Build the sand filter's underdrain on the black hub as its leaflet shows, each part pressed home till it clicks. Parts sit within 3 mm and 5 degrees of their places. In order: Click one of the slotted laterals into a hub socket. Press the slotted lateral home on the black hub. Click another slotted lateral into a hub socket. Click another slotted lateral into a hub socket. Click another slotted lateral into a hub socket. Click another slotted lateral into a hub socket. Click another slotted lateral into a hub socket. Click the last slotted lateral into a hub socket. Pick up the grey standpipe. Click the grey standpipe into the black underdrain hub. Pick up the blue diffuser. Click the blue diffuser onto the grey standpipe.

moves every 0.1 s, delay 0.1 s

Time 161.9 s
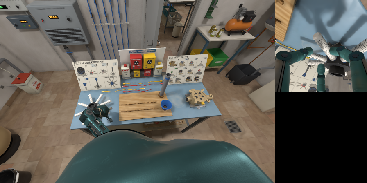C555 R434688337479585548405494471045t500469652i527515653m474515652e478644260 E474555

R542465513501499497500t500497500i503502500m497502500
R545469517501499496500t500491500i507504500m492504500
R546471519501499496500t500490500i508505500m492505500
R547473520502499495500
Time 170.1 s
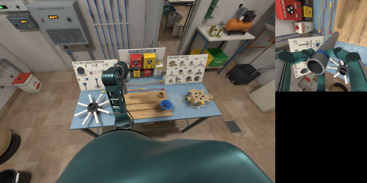C555 R474619365491586551464545418034t500475651i520512652m476514652e483634289 E474555

R448494486498489500500i460479468m542477468
R448494486498490500500i459479468m542477468
R448495485497490500500i459480468m542477468
R448494485497489500500t500528486i459480468m542477468
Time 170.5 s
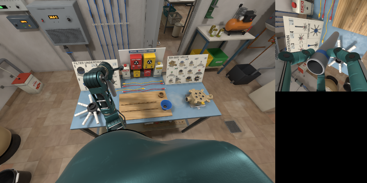C555 R452616359484587547477543413034t500475651i520512652m476514652e472631288 E474555

R448494486497489499500i459480468m542477468
R448493486496490499500i459480468m542477468
R448492486496490498500i459480468m542477468
R449493486495490498500i459480468
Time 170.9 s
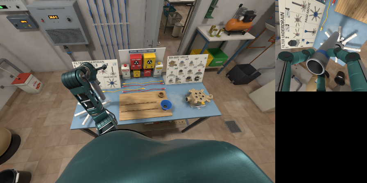C555 R427614352479590539493538408034t500475651i520512652m476514652e458625288 E474555

R453495486495491498500i459480468
R460498488496493498500i459480468
R473504492497495498500i459480468
R485509496498497499500i459480467m542477467
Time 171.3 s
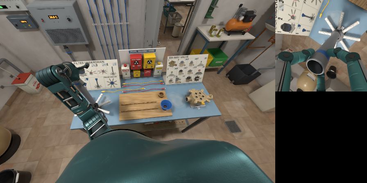C555 R410613347478593531504533406034t500475651i520512652m476514652e450619287 E474555

R494508498i459480467m542477467
R499506499i459480467m542477467
R501503500i459480467m542477467
R500502500i459480467m542477467
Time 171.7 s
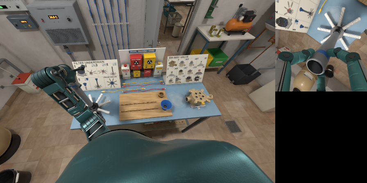C555 R405616346479593529507531405034t500475651i520512652m476514652e449620286 E474555

R500501500i459480467m542477467
R500501500i459480467m542477467
Ri459480467m542477467
R501500500i459480467m542477467
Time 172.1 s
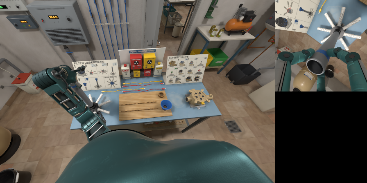C555 R405617346478593529507531405034t500475651i520512652m476514652e450620285 E474555

Ri459480467m542477467
Rt500527486i459481467m542477467
Ri459481467m542477467
R500502499i459481467m542477467
R500504499i459481467m542477467
R500505499i459481467m542477467
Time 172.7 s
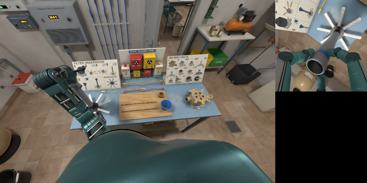C555 R405618346479593529507531405034t500475651i520512652m476514652e450621285 E474555

R500505499501499500500i459481467m542477467
R500505499t500527487i459481467m542477467
R500505500i459481467m542477467
R501507500i459481467m542477467
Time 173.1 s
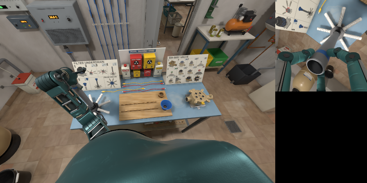C555 R405620346478593529508532405034t500475651i520512652m476514652e451622284 E474555

R501509500i459481467m542477466
R500509500i459481467m542477467
R500508500i459481467m542477467
R500507499i459481467m542477467
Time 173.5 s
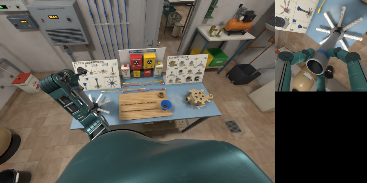C555 R405624346478593529508532405034t500475651i520512652m476514652e453625282 E474555

R500505499i459481467m542477467
R500502500i459481467m542477467
Ri458481467m542477467
Ri458481467m542477467
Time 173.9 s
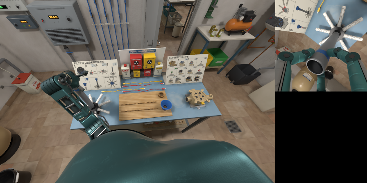C555 R405626346478593529508532405034t500475651i520512652m476514652e453625282 E474555

Ri458481467m542477467
R500500500i458481467m542477467
R500504500i458481467m542477467
R501508499t499526487i458481467m542477467
R501510499i458481467m542477467
R500513500i459481467m542477467
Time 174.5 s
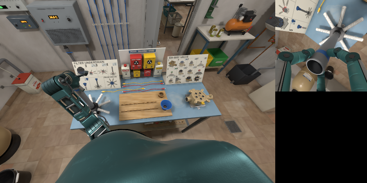C555 R405626346478593530508532406034t500474651i520512652m476514652e453626282 E474555

R499515501i459481467m542477467
R499516501i459481467m542477467
R499516501t500531483i462478469m540477470
R499515500
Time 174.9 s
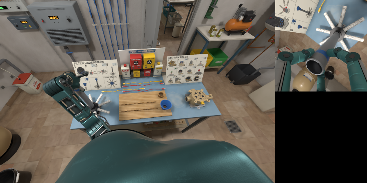C555 R405627346477592531507533406034t500474651i520511651m476514651e453627282 E474555

R499510500
R499505500498500499500
R499500500
R500496500
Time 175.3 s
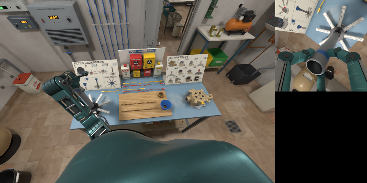C555 R405626346478593529507532405034t500475651i520512651m476514652e453626282 E474555

R500495499
hold
hold
R500498499t500516493i478487487m523487488
R500500499t500500499i499500500m501500500
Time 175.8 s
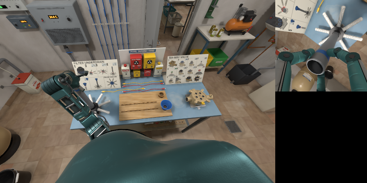C555 R406626345478593529508531405034t500475651i520512652m476514652e453625281 E474555

Rt500499500i501500500m499500500
Rt500499500i501501500m499500500
R500500500t500499500i501501500m499500500
Rt500498500i501501500m499501500
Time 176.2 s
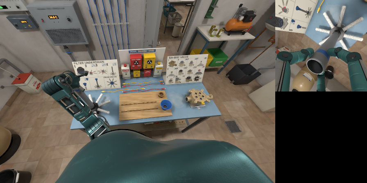C555 R405626346478593529508532405039t500472651i522513652m474515652e453626282 E474555

Rt500490501i511506500m493504500
Rt500487501i515509499m491505500
Rt500491501i511506500
R500498500i505503500
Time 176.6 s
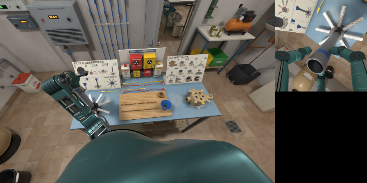C555 R405626346478593529508531405056t500463652i531518652m468518652e453626282 E474555

R500488500
R501476499
R506468494501501501500
R515468488501502503500
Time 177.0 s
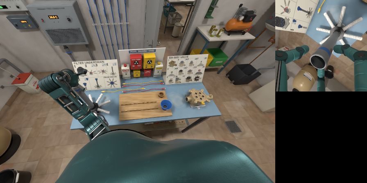C555 R406621345478593529508531405065t500460652i536521652m465520652e452623283 E474555

R530484482501504504500
R543503480501506505500t500496500i503501500m497502500
R550516485501508505500t500491500i507504500m492504500
R552521492501509504500t500486500i512507500m488507500
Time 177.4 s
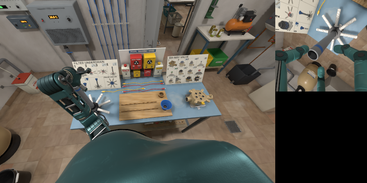C555 R417614339474591532501534406066t500459652i536521652m464521652e455626283 E474555

R552523499501510503500t500483500i515509500m485508500
R550524504501511502500t500484500i514508500m486508500
R550523506500511501500
R550523507500512500500
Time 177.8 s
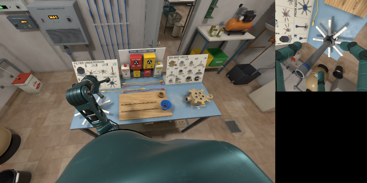C555 R438623338474589538485535408102t500440653i551530653m449530653e469637276 E474555

R550522508500512499500
R550522508500512499500
R549522508500512499500
R549522508499512498500
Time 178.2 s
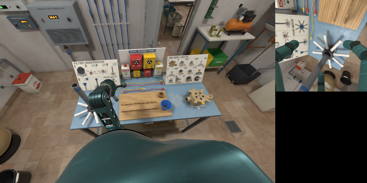C555 R459632341481589542470535411112t500435653i555532653m444532653e482642270 E474555

R550522507499512498500
R550522507499512498500
R549522506498512498500
R549522506497512499500
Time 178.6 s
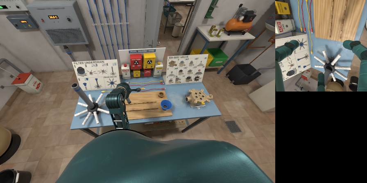C555 R480642344489590543456534417112t500435653i555532653m444532653e491645263 E474555

R550523506497512499500
R550523506497512498500
R549523505496511498500
R549523505495511499500
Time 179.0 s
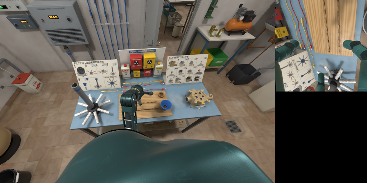C555 R501651347498592539443531424112t500435653i555532653m444532653e496646260 E474555

R549523505495511500500
R549524504495511500500
R549524504494510500500
R549523504494510500500
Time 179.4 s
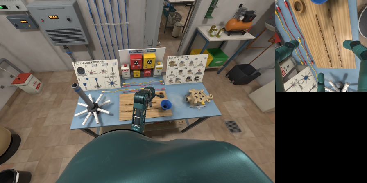C555 R522661348503595532431525432112t500435653i555532653m444532653e500646262 E474555

R550523504493510500500
R550523504492510501500
R550523504491509501500
R549522504491509502500
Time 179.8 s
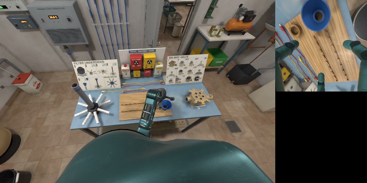C555 R543672349505598521422517440112t500435653i555532653m444532653e506643269 E474555

R545521502491508502500
R539519502492507502500
R527518501494505501500
R516515501497503500500
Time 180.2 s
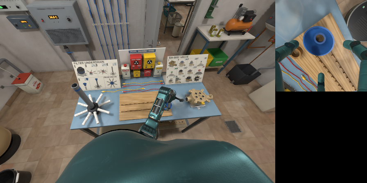C555 R564682350502600507414505449112t500435653i555532653m444532653e517637280 E474555

R506511500
R501505500
hold
hold
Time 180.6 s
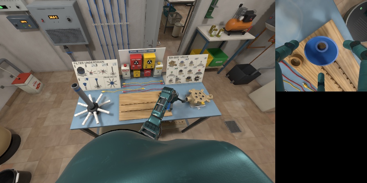C555 R567686350502600505414504450112t500435653i555532653m444532653e518636281 E474555

hold
R500501501
R499507504
R498514506499500500500
